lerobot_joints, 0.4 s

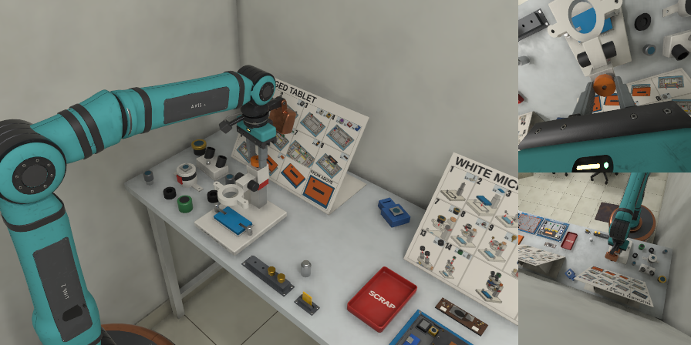R joints -4 -1 102 0 78 5, 651 46 183, 0 0 -100, 1 100 0, 36. Base. Camera 28 -745 934, 49 61 -62, 77 -64 -3
{"j1.pos": -3.9, "j2.pos": -0.9, "j3.pos": 102.3, "j4.pos": 0.2, "j5.pos": 78.1, "j6.pos": 4.7, "grip.pos": 33, "forward.pos": 0.0, "left.pos": 0.0, "turn_left.pos": 0.0}

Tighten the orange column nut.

{"j1.pos": -4.0, "j2.pos": -0.9, "j3.pos": 102.2, "j4.pos": 0.2, "j5.pos": 78.2, "j6.pos": 24.8, "grip.pos": 30, "forward.pos": 0.0, "left.pos": 0.0, "turn_left.pos": 0.0}
